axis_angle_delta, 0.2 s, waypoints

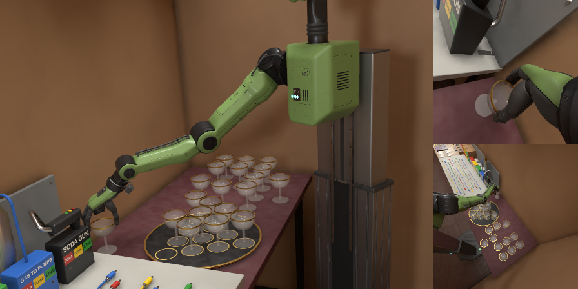R 659 -431 110, -6 -16 -98, 93 -37 0, 76, tips 16 2 125, 24 93 126, 6 94 125, -10 41 59. Base. Camera 1141 994 774, -54 -79 -28, -81 58 -8

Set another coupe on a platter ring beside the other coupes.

position: -0.7 0.9 1.7; rotation: 0.24 0.04 -0.97 0.3; gripper: 6.2; thumb: 0.0 1.5 0.0; index: 0.0 -0.7 0.0; middle: 0.0 -0.8 -0.1; ring: 0.0 0.1 -0.2
base: 0.0 0.0 0.0
